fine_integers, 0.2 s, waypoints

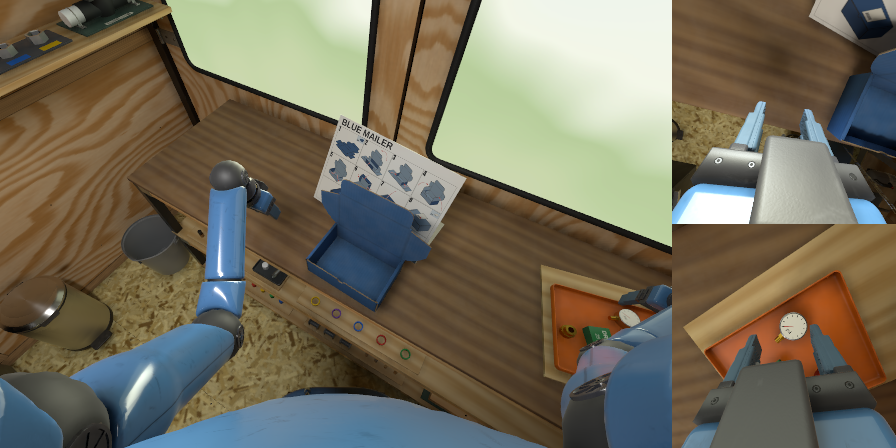R 354 -775 99, 25 -20 -95, -63 -78 0, 70. L 619 195 163, 31 -15 -94, -42 -91 0, 50. Base. Head 0 56. Camera 101 0 860, 56 0 -83, 0 -100 0
35374,-77530,9932,28262,-9927,4615,7015,61858,19531,16263,29480,-6505,5243,5030,0,0,0,-4,9771

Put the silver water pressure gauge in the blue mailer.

35156,-79208,9927,27716,-10904,4876,7015,61873,19536,16250,29486,-6494,5234,5030,16,-1,-1,-1,9771
